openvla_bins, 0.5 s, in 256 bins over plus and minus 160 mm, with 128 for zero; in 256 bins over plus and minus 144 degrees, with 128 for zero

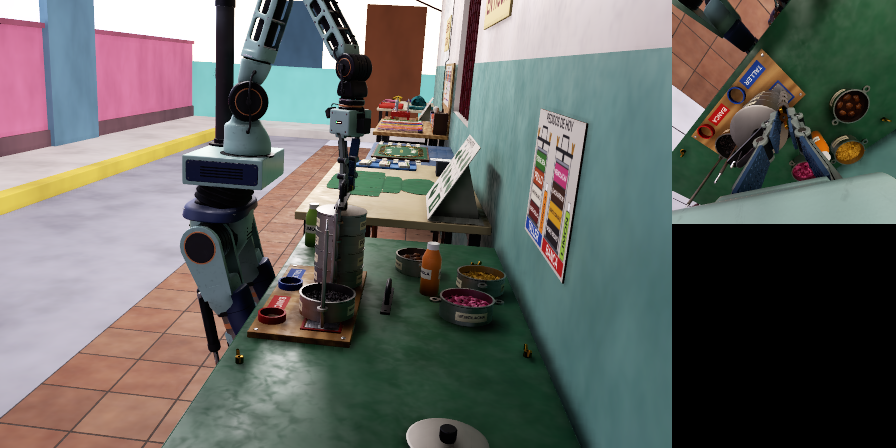R 28 -105 1573, -5 97 25, 61 -17 78, 14. Base. Camera 548, 5 -97 -25

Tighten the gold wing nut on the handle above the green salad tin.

128 126 127 128 125 128 44 128 128 128
